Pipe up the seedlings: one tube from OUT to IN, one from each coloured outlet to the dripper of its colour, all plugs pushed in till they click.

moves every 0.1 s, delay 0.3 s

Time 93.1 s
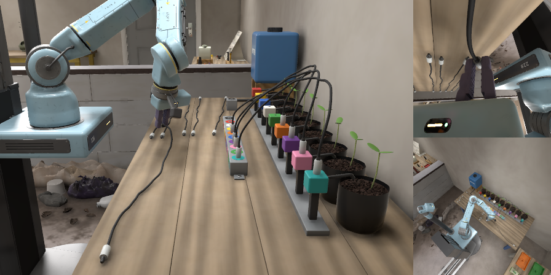C518 R470571488481596519429500430011e463476544

R526494484491481484500e496496503
R525494484492482482500e495492497
R526494484492483480500
R525494485493485478500
R525495486494486477500
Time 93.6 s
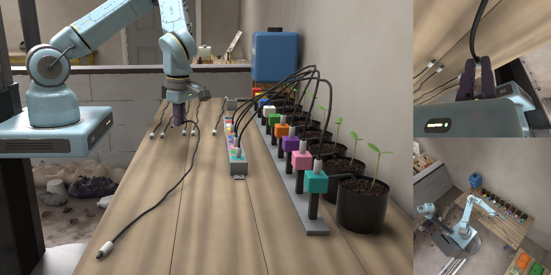C518 R484567480504600498461500408011e461475547

R524494486495488476500e500492479
R524494486496489475500e504497477
R523495486497491474500e508502473
R521497485498492473500
R518502483498493473500
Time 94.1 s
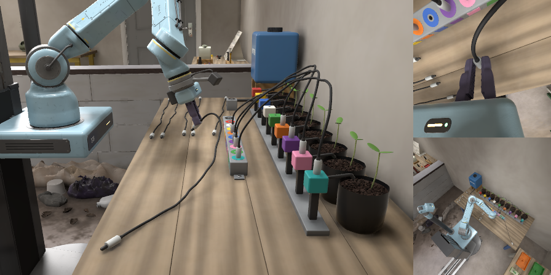C518 R498564472545589493486500401011e461470538

R513507481499495474500
R509510482499496477500
R505510484499497481500
R502507490500498489500
hold
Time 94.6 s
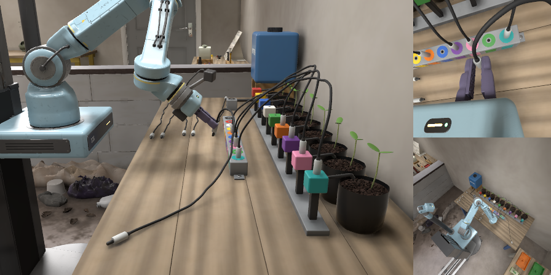C518 R507564464579562498497500400011e466475522

hold
hold
hold
hold
hold
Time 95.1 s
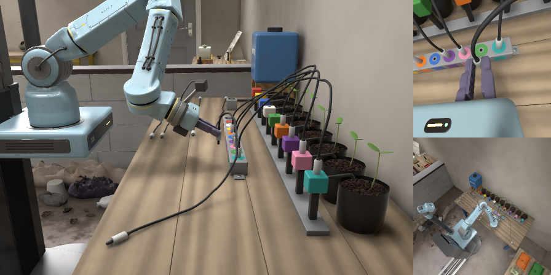C518 R508567460588547500500500400011e470480510

hold
hold
hold
R513500500
R526501500
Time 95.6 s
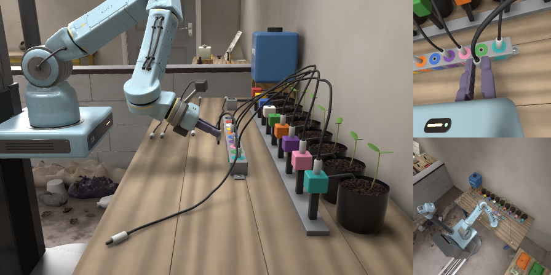C518 R508567460588547500500500400011e470479510

R529506500
R523509500
R513509500
R504508500
R500507499
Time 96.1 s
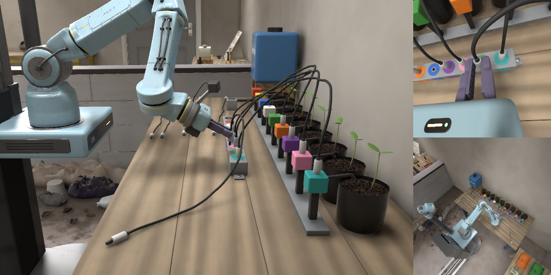C518 R518569460588547500500500400011e472484512

R500508500
R500509500
R500509499
R500509499
R500510499
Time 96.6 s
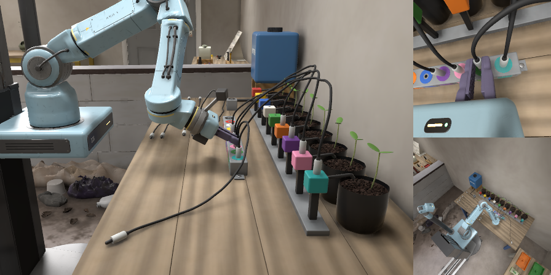C518 R520573460588547501501500400011e474487511

R500509499
hold
hold
R500502499
R501500499
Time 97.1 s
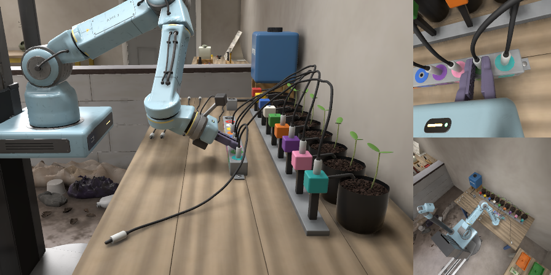C518 R520575460589546501501500400011e475489510

R500499499
hold
R500499499
hold
hold
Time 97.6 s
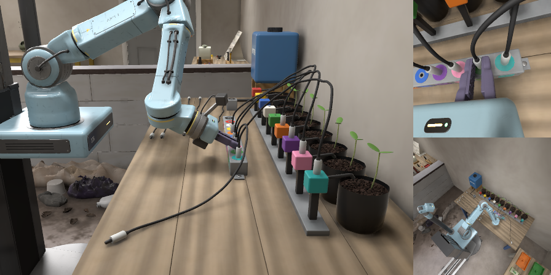C518 R520575460588547501501500400011e474488511

R500499499500501499514
R500499499500501499508
R500500500500500500500
hold
R499499500
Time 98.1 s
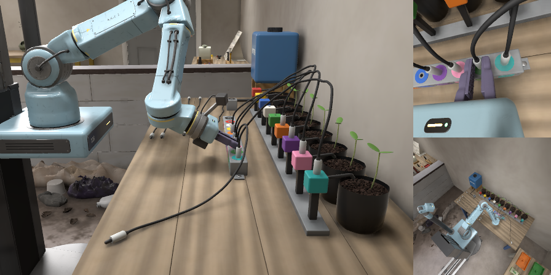C518 R520575460588547500500500400020e474488511

R491493499500500501500
R480486498500500503500
R474483494500499511500e491481510
R474485490500499521500e493487521
R477489483500499526500e496492519
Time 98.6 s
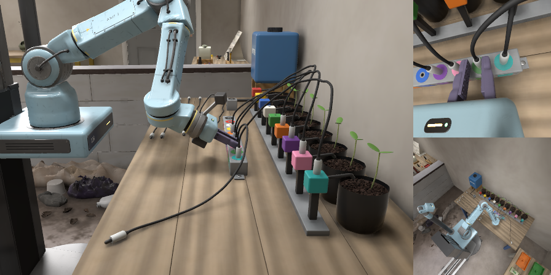C518 R517573460588548500500500400019e473485511

R480494475500499528500e499499507
R481497469500499529500e503505497
R481498467499498529500e506511491
R480498464499496529500e509516486
R478498461498496529500
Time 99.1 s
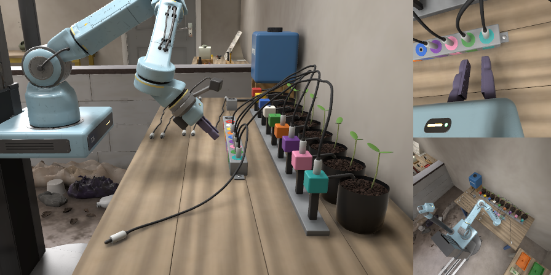C518 R505567451562579502502500400019e471481516

R478498461498495528500
R477498459498493528500
R475497454497491528500
R473497452495489526500e507533467
R472497451495487523500
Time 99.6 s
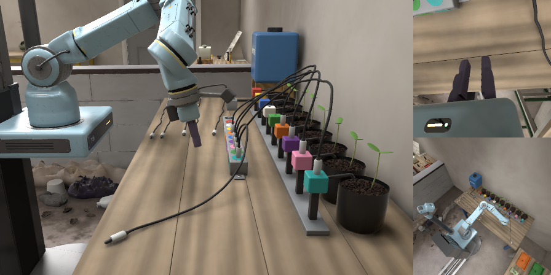C518 R494566431514599501510500401019e475492504

R473497451495486521500
R472497450494484517500
R472501449494482514500
R474509452495481510500
R476519456495479507500
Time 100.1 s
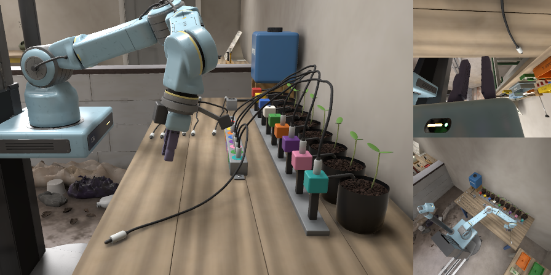C518 R479564404471595490533500406019e477507486

R479525462496480505500e499529483
R485525471498485502500
R491519482499491500500
R496509493
hold
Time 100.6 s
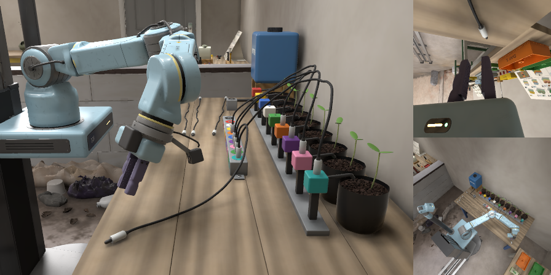C518 R467572381463588471564501423019e475520475

hold
R501501500500499500500
R502511502500498500500
R504522503500497500500
R503527502500497500500
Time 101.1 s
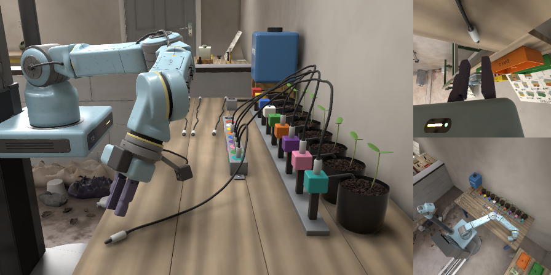C518 R465575377465588468568500427019e475522474

R501525501500497500500
R500517500
R500508500
R500502500
hold
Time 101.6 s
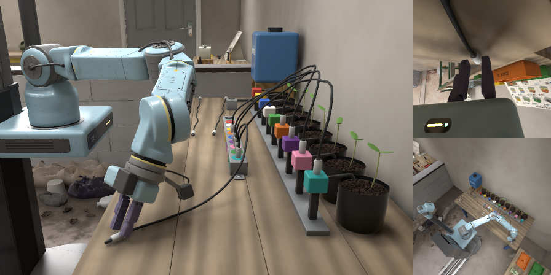C518 R466587378467588466572500430019e476528475

R500500500500500500481
hold
hold
hold
hold
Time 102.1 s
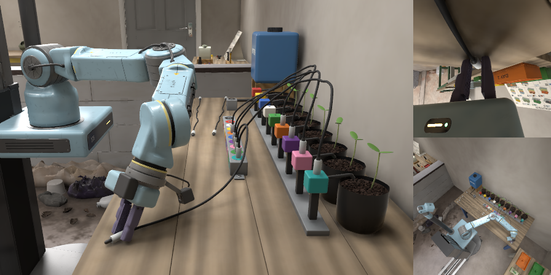C518 R466587378467588466572500430012e476529475

hold
hold
hold
R500485500501501498500
R501469501503501496500
R506456503508502492500
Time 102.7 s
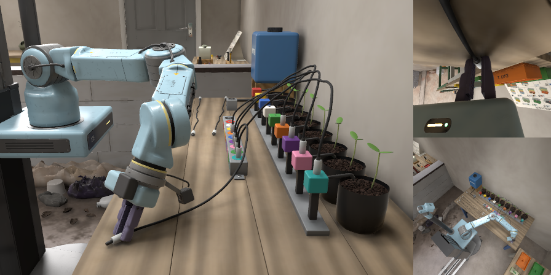C518 R466587378467588466572500430011e476529475

R514453506512504488500
R526456512514505486500
R537464518514505485500
R545471521513506485500
R549473523513506484500
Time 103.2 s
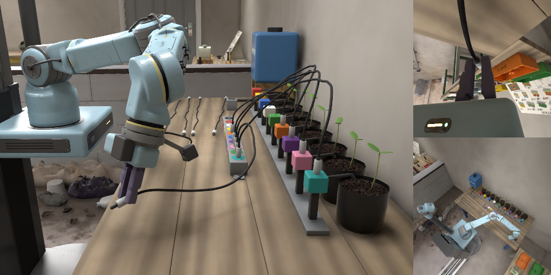C518 R472566381481597482567500426011e470507470

R550474524512506484500
R550475524512506484500
R551475524511507484500
R550475523510507484500
R550475525510507484500
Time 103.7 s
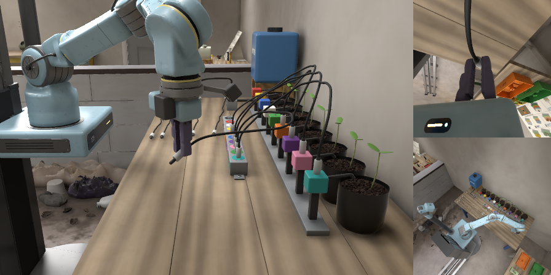C518 R497551394508600506559500419011e462494465

R548477528509507485500
R543480534508508485500e506489519
R539484543508508485500
R528492548506508486500
R518497550505508487500
